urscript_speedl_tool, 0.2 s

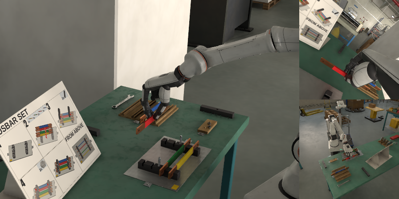R 48 803 1651, -8 100 5, -88 -9 47, 0, tips 21 56 176, 34 77 178, 9 77 178, -14 61 79, -31 60 72. Base. Camera 1772, 2 41 91, 100 -4 0

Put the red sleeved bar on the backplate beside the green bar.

speedl(in_tool([0.172, -0.164, -0.016, 0.00, 0.00, 0.00]), a=5)
rq_move(255)
set_thumb([0.000, 0.000, 0.000])
set_index([0.000, 0.000, 0.000])
set_middle([0.000, 0.000, 0.000])
set_ring([0.000, 0.000, 0.000])
set_little([0.000, 0.000, 0.000])
set_base([0.000, 0.000, 0.00])
